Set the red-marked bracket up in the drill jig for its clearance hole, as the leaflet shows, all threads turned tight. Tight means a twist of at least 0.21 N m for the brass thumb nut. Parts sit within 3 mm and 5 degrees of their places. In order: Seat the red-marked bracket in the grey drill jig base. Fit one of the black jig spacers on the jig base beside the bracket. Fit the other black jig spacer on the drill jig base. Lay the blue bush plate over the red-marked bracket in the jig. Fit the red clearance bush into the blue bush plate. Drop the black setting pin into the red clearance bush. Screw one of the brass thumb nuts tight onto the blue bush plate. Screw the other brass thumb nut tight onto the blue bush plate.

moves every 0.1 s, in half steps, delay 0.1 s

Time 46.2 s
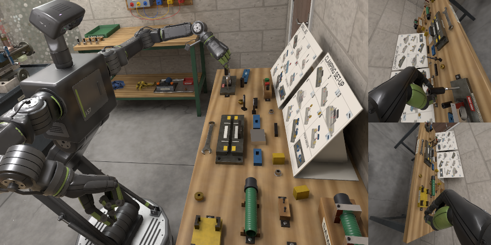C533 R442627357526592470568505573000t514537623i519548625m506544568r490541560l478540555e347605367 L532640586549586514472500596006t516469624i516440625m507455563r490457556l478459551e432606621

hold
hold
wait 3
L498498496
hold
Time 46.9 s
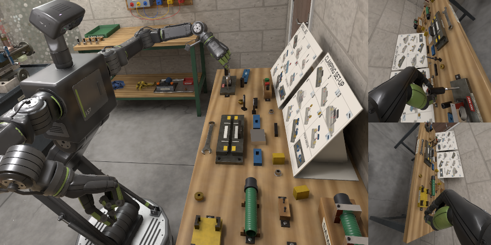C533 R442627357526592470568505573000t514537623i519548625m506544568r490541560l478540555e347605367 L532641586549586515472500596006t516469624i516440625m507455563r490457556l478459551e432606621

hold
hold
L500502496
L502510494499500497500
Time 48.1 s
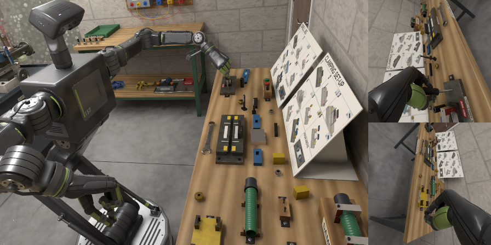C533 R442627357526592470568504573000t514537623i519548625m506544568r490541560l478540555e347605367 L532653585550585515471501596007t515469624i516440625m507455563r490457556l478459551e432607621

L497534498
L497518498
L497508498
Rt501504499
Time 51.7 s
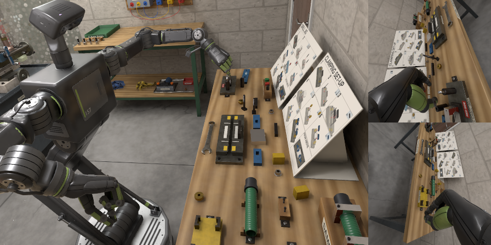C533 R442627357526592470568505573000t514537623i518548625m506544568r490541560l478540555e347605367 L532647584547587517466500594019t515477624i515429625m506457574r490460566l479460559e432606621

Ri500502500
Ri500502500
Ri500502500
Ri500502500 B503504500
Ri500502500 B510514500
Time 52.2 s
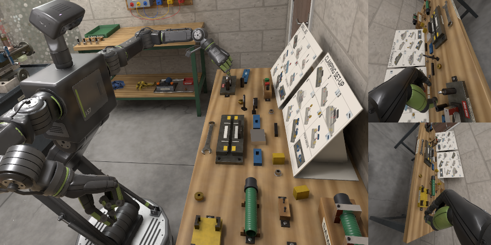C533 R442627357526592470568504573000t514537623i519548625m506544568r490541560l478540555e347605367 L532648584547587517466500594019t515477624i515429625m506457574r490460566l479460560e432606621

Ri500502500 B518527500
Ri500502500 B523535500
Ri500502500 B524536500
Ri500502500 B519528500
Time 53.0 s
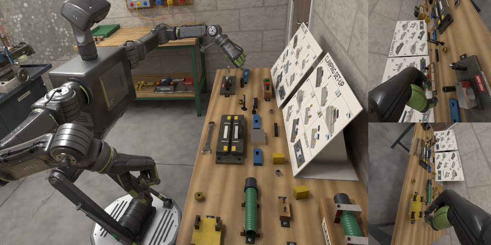C533 R459627369526592470568505573000t514537623i519548625m506544568r490541560l478540555e364605380 L549648597547587517467500594019t515477624i515429625m506457574r490460566l479460560e449606634

Ri500502500
Ri500502500
Ri500502500
Ri500502500
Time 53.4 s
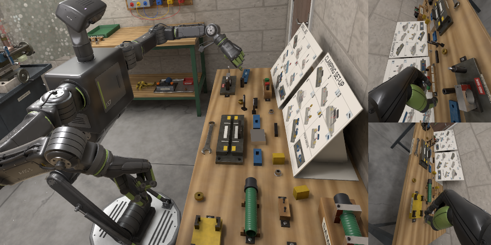C533 R459627369526592470568505573000t514537623i519548625m506544568r490541560l478540555e364605380 L549648597547587517466500594019t515477624i515429625m506457574r490460566l479460560e449606633

Ri500502500
hold
L498498499
L498512496499496502500
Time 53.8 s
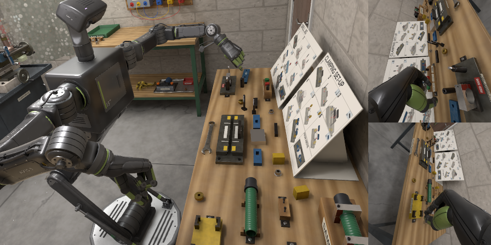C533 R459627369526592470568505573000t514537623i519548625m506544568r490541560l478540555e364605380 L549648597547587517466500594019t515477624i515429625m506457574r490460566l479460560e449606634

L495528492498490503500
L496536491497486505500
L498538492497488505500
L502530494498492503500
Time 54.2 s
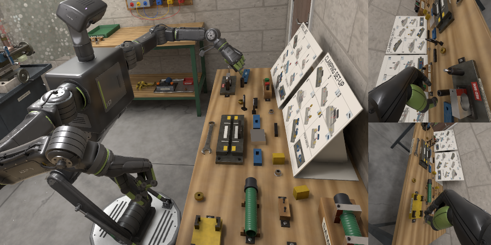C533 R459627369526592470568505573000t514537623i519548625m506544568r490541560l478540555e364605380 L548654595543588518459501591019t515477624i515429625m506457574r490460566l479460560e449607634

L503518499
L502506501
L499502502
hold
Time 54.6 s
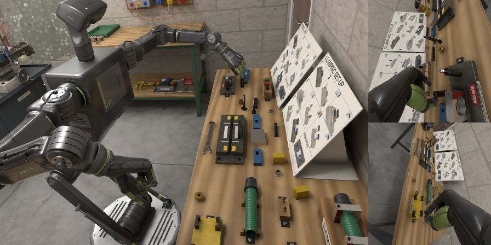C533 R459627369526592470568505573000t514537623i519548625m506544568r490541560l478540555e364605380 L549658595542589519457501590019t515477624i515429625m506457574r490460566l479460560e450607633

hold
L505508503
L512518507503500499500
L512522507
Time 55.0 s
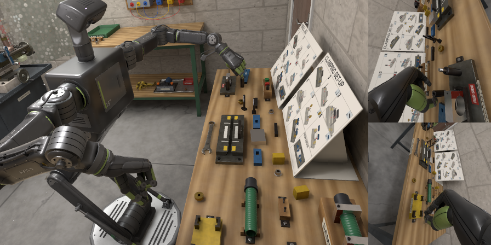C533 R459627369526592470568505573000t514537623i519548625m506544568r490541560l478540555e364605380 L550659595542589519457501590019t515477624i515429625m506457574r490460566l479460560e451607633

L510520506t500495500i500504500
L510518504
L508516503t500495500i500504500
Ri500502500 L503510502t500496500i500504500
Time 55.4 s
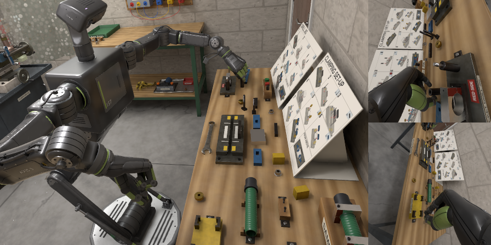C533 R459627369526592470568505573000t514537623i519548625m506544568r490541560l478540555e364605380 L552664597542589520457500590013t515473624i515433625m506457574r490460566l479460560e453608632

Lt500496500i500504500
Lt500496500i500504500
Lt499496500i500504500
Lt499501500i500505500
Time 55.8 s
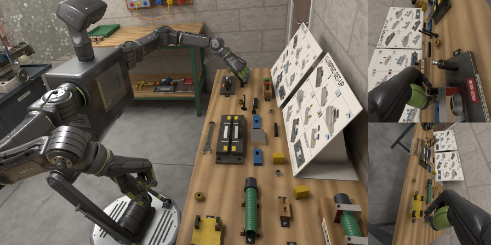C533 R459627369526592470568505573000t514537623i519548625m506544568r490541560l478540555e364605380 L553665597542589520457500590007t515469625i515436625m506457574r490460566l479460560e454608631

L500498500t500495498i500505498r500500499
Lt502488496i502511496m500500497r500500497l500500498
Lt502481494i502514495
Lm500500497r500500497l501500497
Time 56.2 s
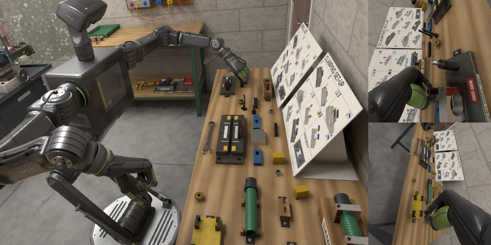C533 R459627369526592470568505573000t514537623i519548625m506544568r490541560l478540555e364605380 L553665597542589520457500590006t515468624i516439625m507457573r490460564l479460558e454608631

Lm500500497r500500497
L497494501i503515495m500500497r500500497l501500498
L493474507498498499500m500500497r500500497l500500498
L489450517498492499500
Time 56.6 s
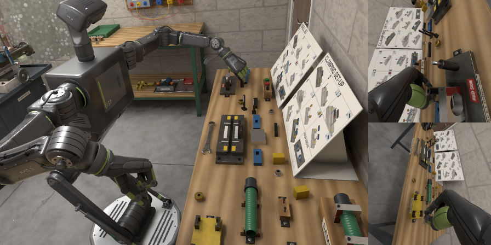C533 R459627369526592470568505573000t514537623i519548625m506544568r490541560l478540555e364605380 L553665597542589520457500590005t515467624i516438625m507456569r490460561l479460556e454608631

L478432536500484500500t502485495i502516494m500500497r500500497l500500498
L464424553500476500500
L460420564500470500500m500500497r500499498l500499498
L460426564500468500500
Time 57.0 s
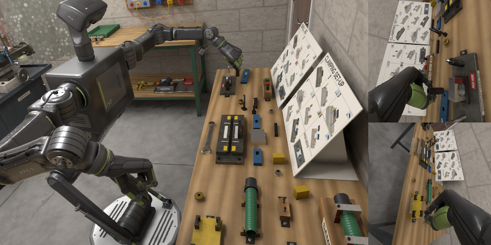C533 R459627369526592470568505573000t514537623i519548625m506544568r490541560l478540555e364605380 L547650606539588525445501583005t516467624i516438625m507456566r490460558l479460553e446606635

L462440561498470499500i502515495m500499498r500499499l500499498
L466458554498474499500
L479484534500484500500m500499498r499499499l500499499
L491506514
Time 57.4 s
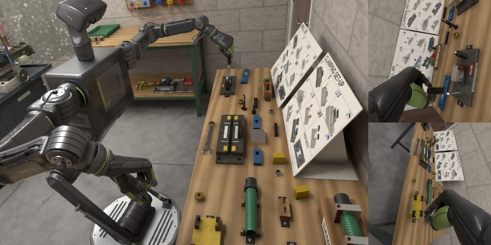C533 R459627369526592470568505573000t514537623i519548625m506544568r490541560l478540555e364605380 L539639619534589532429502570005t516467624i515438625m507455563r490459557l478459551e436605638

L498510503
L500506500r500499499
hold
hold
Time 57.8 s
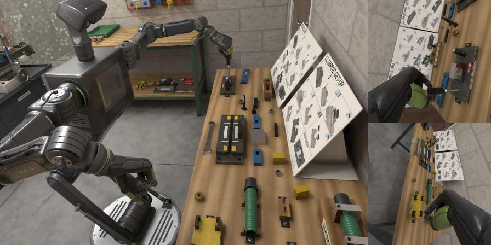C533 R459627369526592470568505573000t514537623i519548625m506544568r490541560l478540555e364605380 L538641620533589532428502570005t516467624i515438625m507455562r490458556l478458551e434605639

hold
L501500503501498498500
L501504503
L501506503
L500506500
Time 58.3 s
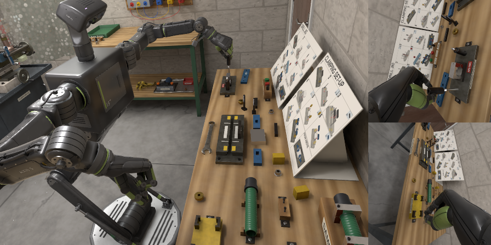C533 R459627369526592470568505573000t514537623i519548625m506544568r490541560l478540555e364605380 L539642620534588533428502569005t516467624i515438625m507455562r490458556l478458551e434605639

L498508499
L498514499e498508503
L500524500
L500532500
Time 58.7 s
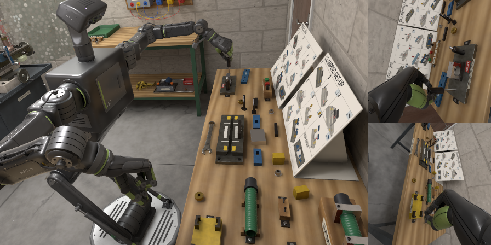C533 R459627369526592470568505573000t514537623i519548625m506544568r490541560l478540555e364606380 L539646620534588533428502569005t516467624i515438625m507455562r490457556l478458551e434606639

L500542500
L498548499
Ri500502500 L498548499
L498544499
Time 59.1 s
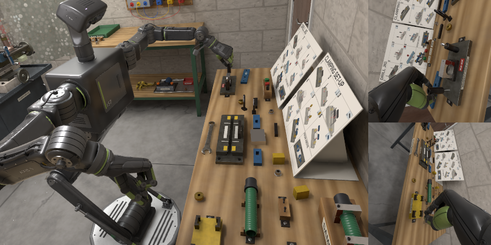C533 R459627369526592470568505573000t514537623i519548625m506544568r490541560l478540555e364606380 L539655620534588533428502569005t516467624i515438625m507455562r490457556l478458551e434606639

L500530500
L500518500
L498508499
L498502499
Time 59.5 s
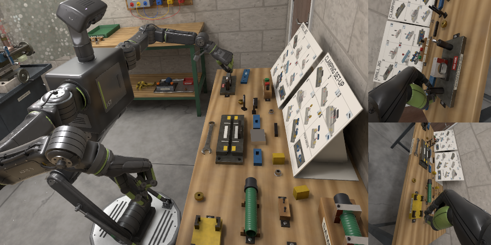C533 R459627369526592470568505573000t514537623i519548625m506544568r490541560l478540555e364606380 L539661620534588533428502569005t516467624i515438625m507455562r490458556l478458551e435606639

hold
hold
L500500500500498500500t500492498i501508498
Lt501500500i500501500
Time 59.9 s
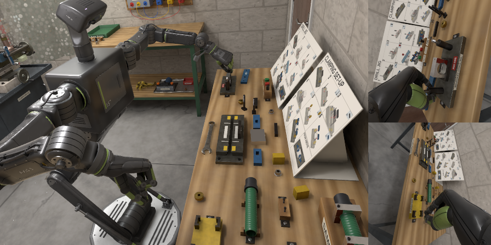C533 R459627369526592470568505573000t514537623i519548625m506544568r490541560l478540555e364606380 L539661620534588533428502569005t516467624i515438625m507455562r490458556l478458551e435606639

Lt500502500i500498500
L499498502t500504500i500496500
L499496502t500506500i500494500m500500502r500501502l500501501
L500490500t500506500m500500506r500503503l500500503
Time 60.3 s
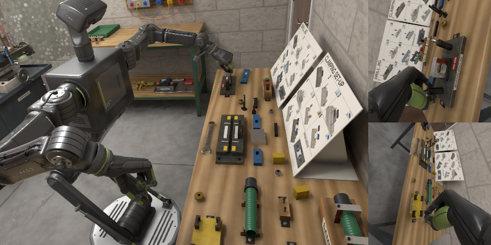C533 R459627369526592470568505573000t514537623i519548625m506544568r490541560l478540555e364606380 L539661620533588533427502568011t515470624i515435625m507455562r490458556l478458551e434606639

L500474500i500498500m500500507r500502506l500501503
L500456500m499500506r500501504l501502506
L504442500497496501500r500500503
L511436502496490502500m500500502r500500502l500500503
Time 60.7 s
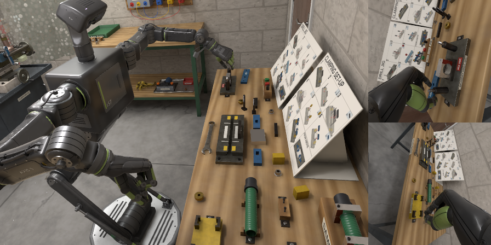C533 R459627369526592470568505573000t514537623i519548625m506544568r490541560l478540555e364606380 L539655620533588533427502568017t515475624i515431625m506455570r490460562l478460556e434605639

L523450505493480507500m500500502r500500502l500500502
L535470508489472510500m500500502r500500502
L540484508487468509500m500500502r500500502
L538490507487468509500m500500502r500500502
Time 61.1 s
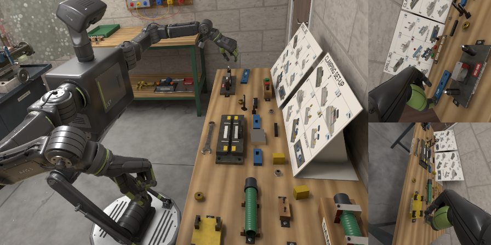C533 R459627369526592470568505573000t514537623i519548625m506544568r490541560l478540555e364606380 L544646622523592532417502555017t515475624i515431625m506456572r490460564l478461559e440606637

L529492506490474508500
L518494505495482504500m500501501
L508496503497490501500m500501501
L502496501
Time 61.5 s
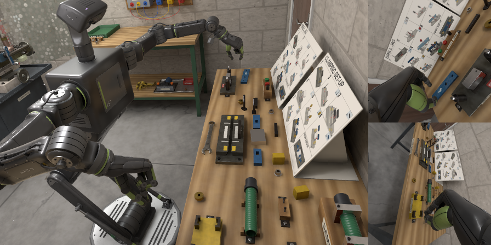C533 R459627369526592470568505573000t514537623i519548625m506544568r490541560l478540555e364606380 L550645623514595529408501540017t515475624i515431625m506456574r490460566l478461559e448606634

hold
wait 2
Lt500504501i500494501m500500504
Lt499515502i502483502m499497520
Lt499527501i505472501m498476542
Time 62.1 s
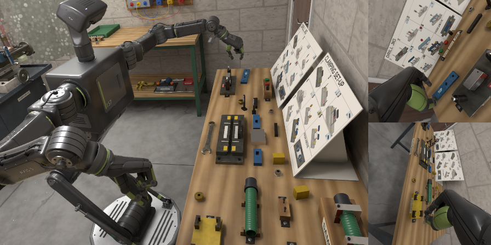C533 R459627369526592470568505573000t514537623i519548625m506544568r490541560l478540555e364606380 L550645623514595528408501539020t515478625i515428626m506457577r490460566l478461559e448606634

Lt500531498i504474498m499446544
Lt501522497i506481497m501446528
Lm502461508
Lt500504499m501483500
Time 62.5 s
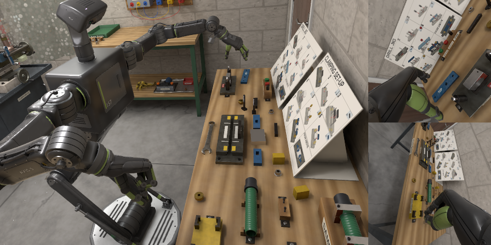C533 R459627369526592470568505573000t514537623i519548625m506544568r490541560l478540555e364606380 L550645623514595528408501539093t515510624i521399626m505405626r490460566l478461559e448606634

hold
L500502500497500501500t500495501i501505500m500506500
L510516504493498503500t500488501i501511500m500512500
L522532507487494506500t500486501m500512500
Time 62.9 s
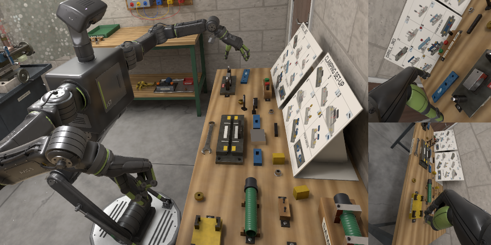C533 R459627369526592470568505573000t514537623i519548625m506544568r490541560l478540555e364606380 L550646623513595527408502539094t515509624i523401626m506399625r490460566l478461559e449606634

L536552511477490509500t500488500i500506498m500512500
L544566513471488512500t500488500i500508499m500512500e553508472
L543572515472488511500t500488500i500512500m500512500e559510466
L535564512476490508500t500498500i500502500m500501500
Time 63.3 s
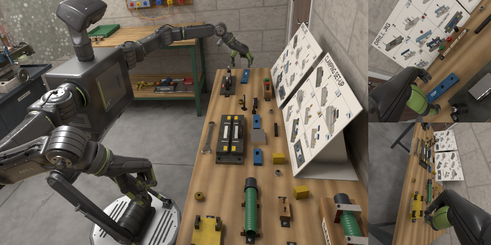C533 R459627369526592470568505573000t514537623i519548625m506544568r490541560l478540555e364605380 L558658625504599510405500532063t515492624i524413625m506415625r490460566l478461559e457608630

L521546508483494504500t500494499i500503500m500502499r500500499
L508524503493496500500t500497500i500505500m500504500r500499500
L499510502i500505500m500505500
L497502501i500501500m501500500r500500501
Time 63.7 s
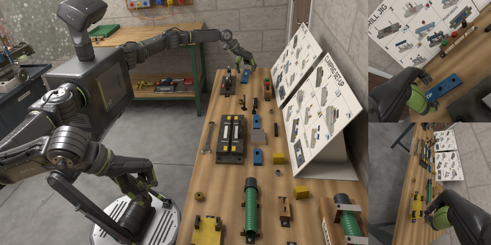C533 R459627369526592470568505573000t514537623i519548625m506544568r490541560l478540555e364605380 L562668626501600500404501528050t515486624i524420625m506421625r490459566l478461559e465611624

Lt500492499i500503500m500503499r500500499
L500498500t500501500i500501500m500501500r500501500
Lt500495500i500504500m500504500r500500499
Lt500502500i500501500m500500501r500500501
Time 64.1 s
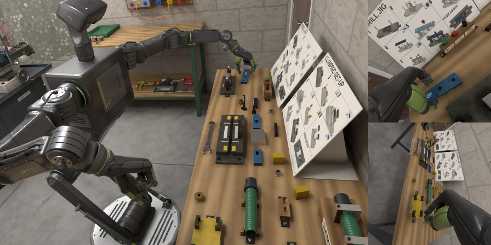C533 R459627369526592470568505573000t514538623i519549625m506544568r490541560l478540555e364605380 L562668626501600500404501528046t515483624i524422625m506422625r490460565l478461559e465611624

L497500501t500501500
L499508502i500499500m500499500
L499516502t500496500i500505500m500505500
L499520502i500505500
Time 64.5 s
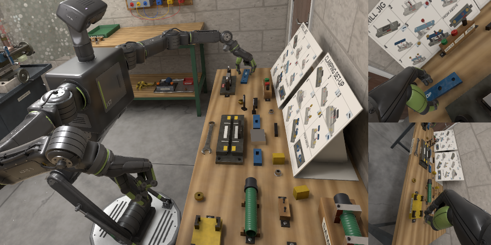C533 R459627369526592470568505573000t514538623i519549625m506544568r490541560l478540555e364605380 L562669626501600501404501527046t515483624i524423625m506422625r490460566l478461559e466611624

L500516500t500495500i500505500m500505500
L498508499t500496500i500505500m500505500
L498502499t500496500i500505500m500505500
Li500502500m500505500
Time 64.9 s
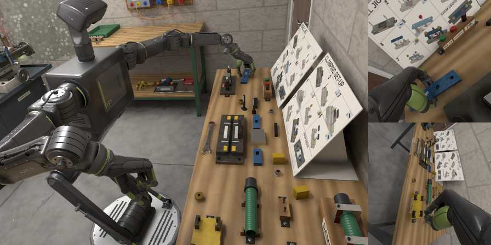C533 R459627369526592470568505573000t514538623i519549625m506544568r490541560l478540555e364605380 L562673626501600501404501528033t515478624i524429625m506429626r490460566l478461559e466613623

Lt499500500m500501500
Lt500492498i499504499m500503498r500500499
Lt501483496i499508498m500507497r500500497l501500497
Lt502478494i499510497m500510496
Lr500500497
Li499511498m499510497r500500497l501500498
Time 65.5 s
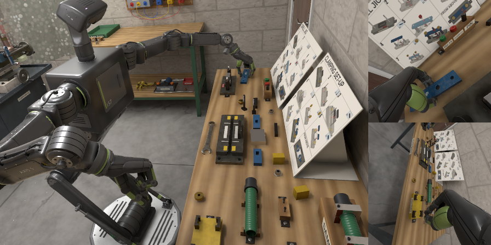C533 R459627369526592470568505573000t514538623i519549625m506544568r490541560l478540555e364605380 L562673626501600501404501528029t515476624i524432625m507431625r490460564l479461557e466613623

Lr500500497l501499498
Ri499501500 L498492499r500500497l500500498
L495472497r500500497l500500498
Ri500501500 L488448493
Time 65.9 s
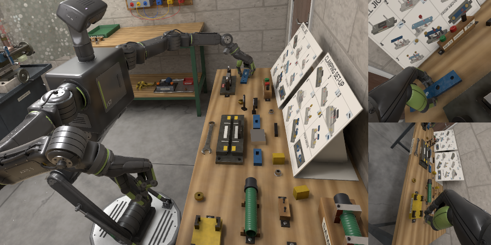C533 R459627369526592470568505573000t514538623i519549625m506544568r490541560l478540555e364605380 L562673626501600501404501528029t515476624i524432626m506432625r490460560l479460554e466613623

L470430476500496500500r500499498l500499498
L450418459500494500500
L436420448500494500500
L432428443499494502500r499499499l500499499
